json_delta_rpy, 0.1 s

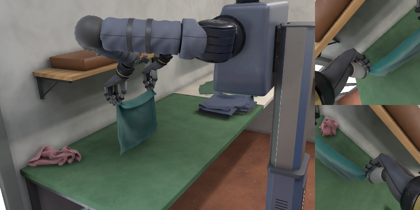R 540 -142 267, -1 0 -100, 100 8 -1, 0, tips 16 46 122, 21 58 126, 4 54 124, -13 51 121, -28 53 109. L 545 87 267, -1 1 -100, -99 13 1, 0, tips 17 -46 122, 21 -58 126, 5 -54 124, -12 -51 122, -28 -53 109. Base. Camera -252 993 647, 53 -79 -32, -84 -54 -5

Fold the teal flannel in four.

{"right": {"position": {"x": -3.3, "y": 0.7, "z": -6.0}}, "left": {"position": {"x": -3.9, "y": -0.2, "z": -6.0}, "rotation": {"roll": -0.4, "pitch": -0.4, "yaw": 0.0}}}
